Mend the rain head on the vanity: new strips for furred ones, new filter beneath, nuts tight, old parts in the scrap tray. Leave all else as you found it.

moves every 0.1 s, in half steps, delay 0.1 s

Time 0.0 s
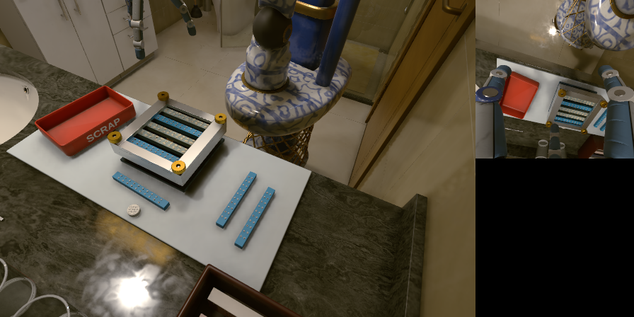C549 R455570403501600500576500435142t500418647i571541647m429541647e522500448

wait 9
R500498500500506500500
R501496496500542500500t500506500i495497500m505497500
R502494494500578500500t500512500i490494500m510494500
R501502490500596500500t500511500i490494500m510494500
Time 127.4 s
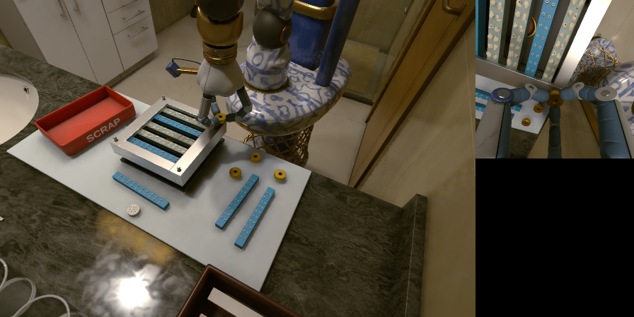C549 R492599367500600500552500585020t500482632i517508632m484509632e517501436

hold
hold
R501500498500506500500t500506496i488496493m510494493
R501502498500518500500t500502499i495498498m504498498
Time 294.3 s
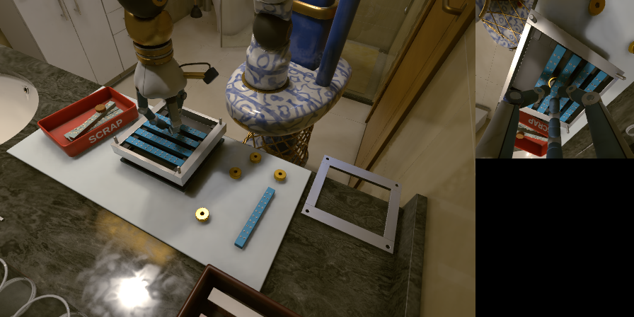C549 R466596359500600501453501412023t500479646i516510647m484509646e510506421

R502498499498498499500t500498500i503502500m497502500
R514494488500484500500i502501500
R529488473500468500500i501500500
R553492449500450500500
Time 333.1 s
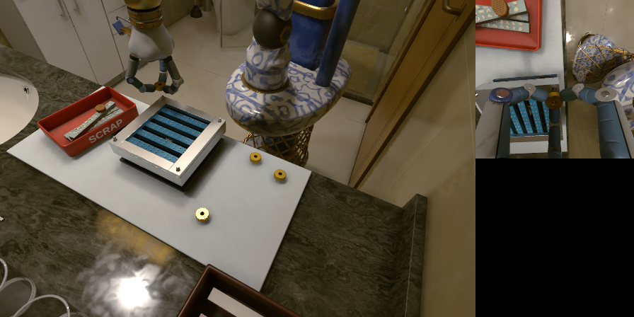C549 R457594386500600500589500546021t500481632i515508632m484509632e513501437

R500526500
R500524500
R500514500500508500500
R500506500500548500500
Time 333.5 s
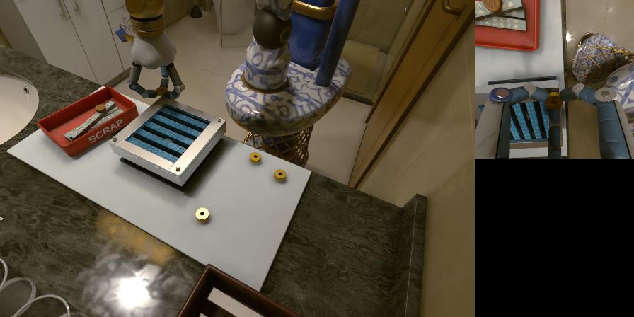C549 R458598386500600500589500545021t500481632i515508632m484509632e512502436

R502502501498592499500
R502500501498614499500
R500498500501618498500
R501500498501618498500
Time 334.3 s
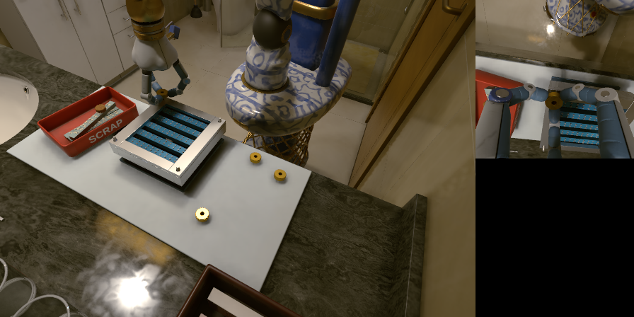C549 R458599385500600500558500418021t500481632i515508632m484509632e512502435

R498498499498618499500
R498498499498618499500
R498500499500620500500
R498500499500620500500
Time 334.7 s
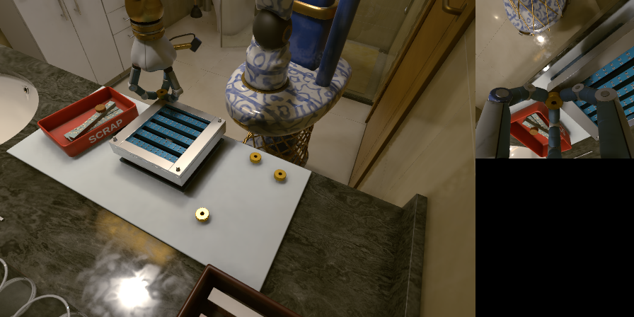C549 R458599385500600500464500407021t500481632i515509632m484509632e512502434

R498500501500618500500
R498500501498618499500
R498500501498618499500
R498500501500620500500
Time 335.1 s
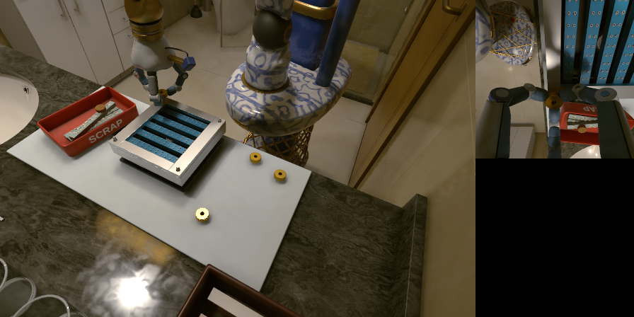C549 R457599385500600500405500467021t500480632i515508632m484509632e512502434

R498500501500620500500
R499500502498618499500
R499498504498618499500
R499498504501620498500
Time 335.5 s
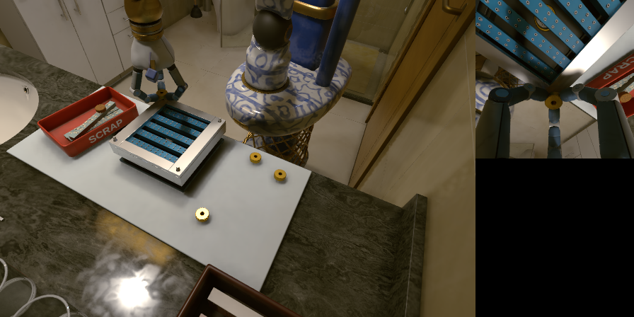C549 R457599385500600500409500542021t500480632i515508632m484509632e513502434

R499500502500620500500
R501500502500618500500
R501500502500618500500
R501500502500620500500
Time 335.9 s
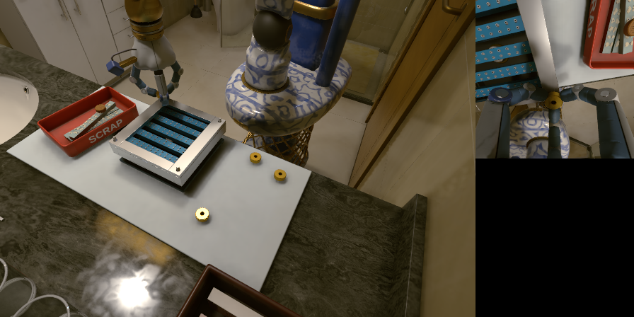C549 R457599386500600500474500597021t500480632i515508632m484508632e513502433

R501500502500612500500
R499500502500570500500
hold
R499498502500504500500
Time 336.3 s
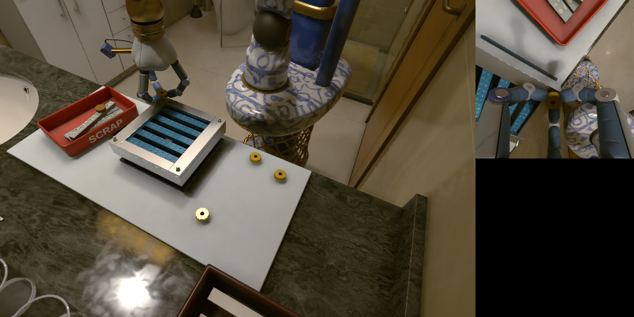C549 R457599386500600500546500589021t500480632i515508632m484508632e514502433

hold
hold
R499500502500494500500t500502499i497498498m505499498
R499500502500484500500t500501500i499499500m502500500
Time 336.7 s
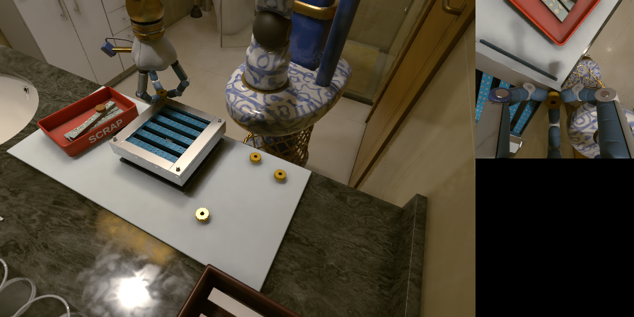C549 R457599386500600500548500588021t500480632i515508632m484508632e514502433

R499500502500448500500t500499500i501500500m499500500
R499498502500408500500t500499500i501501500m499501500
R500498500500388500500t500499499i502501499m499501499
R500498500500386500500t500498499i502502500m498501500
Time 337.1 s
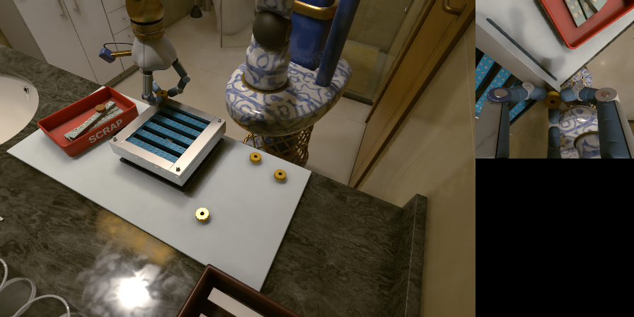C549 R457599386500600500513500599024t500477633i516509632m482509632e514502434

R500500500500388500500t500495500i506504500m495503500
R500500500500388500500t500493500i507504500m495504500
R500500500500386500500t500497500m496503500
R500498500500386500500
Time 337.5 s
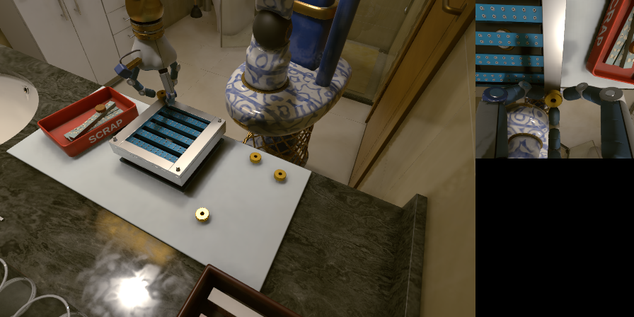C549 R457599386500600500428500570037t500472632i522512632m478512632e513502434

R500498500500388500500
R501498498500388500500m499501500
R501500498500386500500
R500500500500386500500
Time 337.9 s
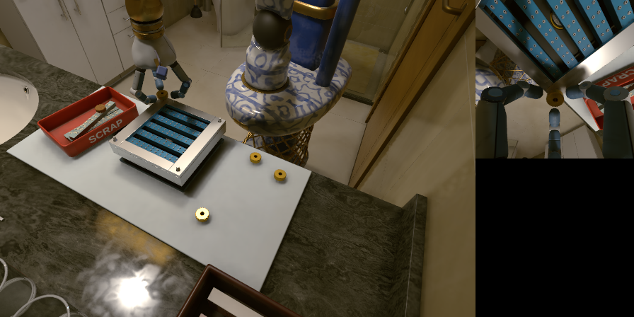C549 R457599386500600500400500494039t500472632i524513632m476513632e513502435

R500500500500388500500
R500498500500388500500
R500498500502388501500
R500500500502388501500
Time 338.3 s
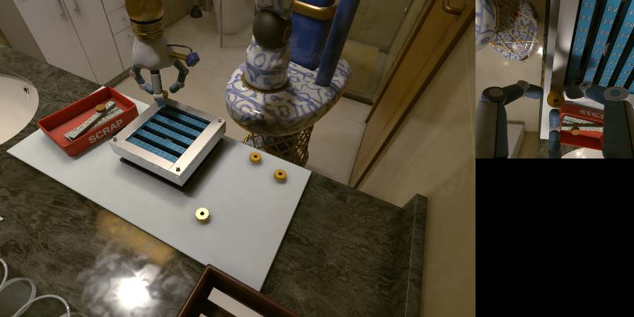C549 R457599386501600500429500429039t500472632i524513632m476514632e512502435

R500500500500388500500
R498500499500386500500
R500498500500386500500
R501498498500388500500
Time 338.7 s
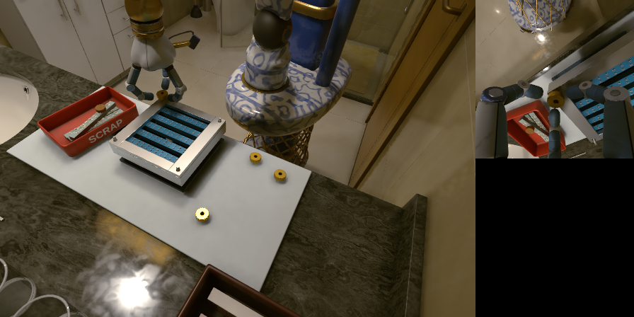C549 R457599386500600500505500400039t500472632i524513632m476514632e512502435

R500498500500388500500
R500500500500388500500
R500500500499388502500
R500500500499386502500
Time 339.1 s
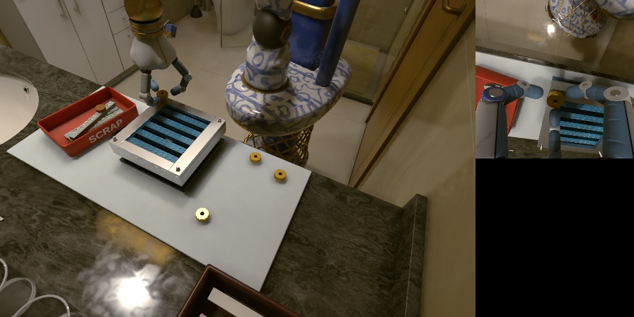C549 R457598386501600500577499436039t500472632i524513632m476514632e511502436

R500498500500386500500
R500500500500396500500
R500500500500434500500
hold
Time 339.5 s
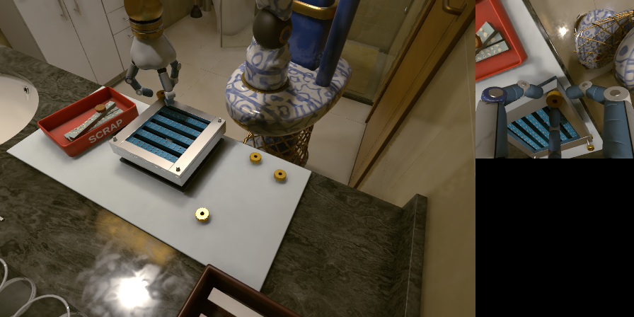C549 R457598386501600500598499518039t500472632i524513632m476514632e511502436

R500500500500496500500
hold
hold
Rt500503500i498499500m502499500
Rt500505500i496498500m504498500
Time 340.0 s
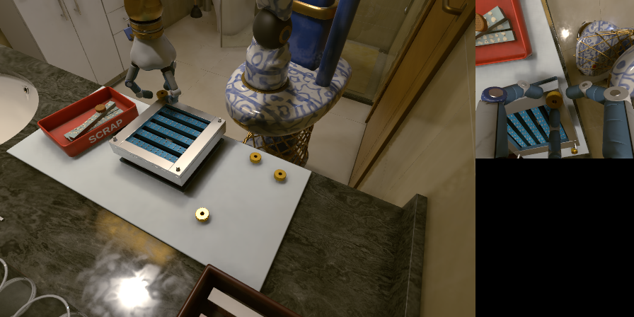C549 R457598386501600500597499523038t500473632i523513632m476514632e511502436

Rt500505500
Ri496498500m504498500
Rt500503500i496498500m504498500
Rm504498500
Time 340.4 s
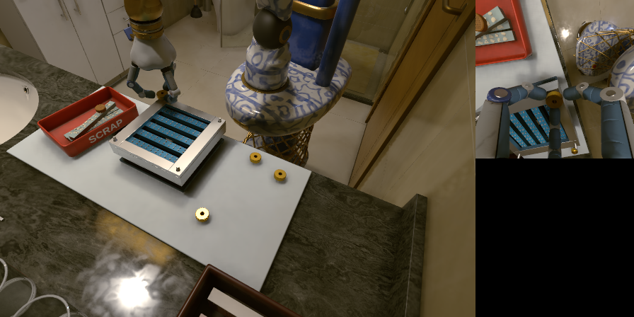C549 R457598386501600500597499523029t500478632i519511632m480511632e511502436

Rt500503500i496498500m504498500
Rt500503500i496498500m499500500
Rt500504500
Rt500500499i499500500m502499499
Rt500500499i498498498m506497498
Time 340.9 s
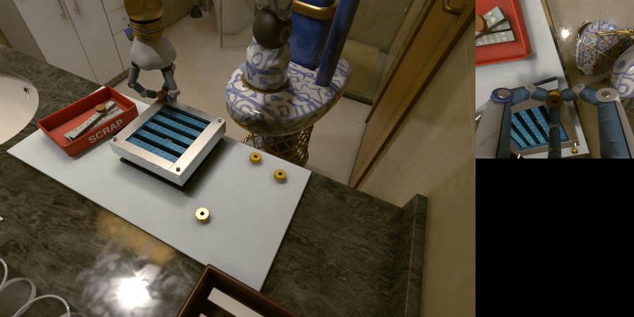C549 R457598386501600500597499523023t500481632i516510633m482511633e511502436

Rm505497498
R500500500500508500500
R500498500500546500500t500501499
R498498499500588500500
R498500499500610500500i497500498
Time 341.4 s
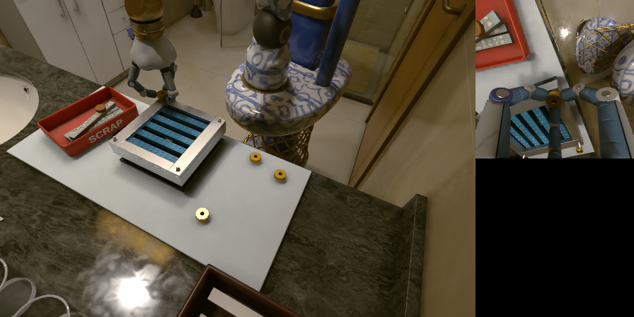C549 R458598385501600500600499500022t500480632i516508632m483510632e511502436

R498500499498614499500t500502499i496500498m503497498
R500500500498614499500i495499498
R499498502500614500500m503496498
R498498499500614500500
